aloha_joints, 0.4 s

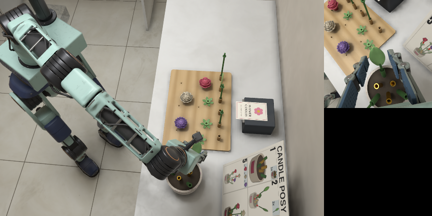R joints 13 69 16 47 19 71 74, 699 68 144, -2 55 -84, 100 4 0, 48. Torso joints 420. Camera 916 -268 1162, -35 34 -87, 78 62 -7
[0.234, 1.206, 0.280, 0.814, 0.326, 1.246, 1.290, 0.35, 0.420]

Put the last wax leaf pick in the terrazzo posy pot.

[0.276, 1.063, 0.298, 1.016, 0.381, 1.130, 1.317, 0.35, 0.420]
